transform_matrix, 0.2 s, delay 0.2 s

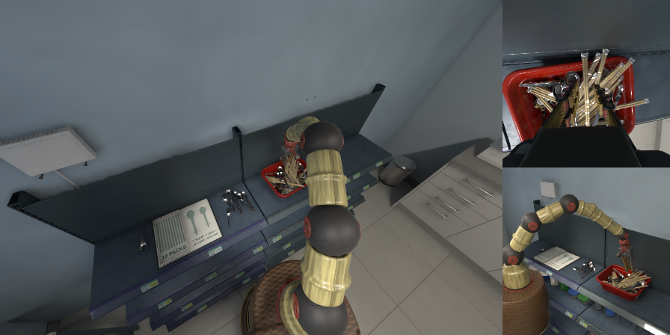R 757 -212 148, 19 -13 -97, 23 -96 17, 32. Base. Camera 59 173 957, 65 -13 -75, -20 -98 0
matrix: 0.955 0.231 0.187 0.757 0.257 -0.958 -0.128 -0.212 0.150 0.171 -0.974 0.148; gripper: 0.032
base: 0.000 0.000 0.000

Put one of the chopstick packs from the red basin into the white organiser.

matrix: 0.955 0.231 0.188 0.758 0.261 -0.953 -0.152 -0.212 0.144 0.194 -0.970 0.141; gripper: 0.023
